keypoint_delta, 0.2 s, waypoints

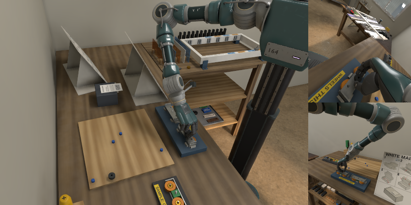R 175 691 712, 1 100 1, 57 0 -82, 17, tips 16 31 123, 24 64 125, 6 64 124, -10 43 56, -22 42 51. Base. Camera 754, 3 60 80, 100 -4 0

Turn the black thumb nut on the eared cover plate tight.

R500500500499500503502500495t500499500i500501500m500501500r500500500l500500500
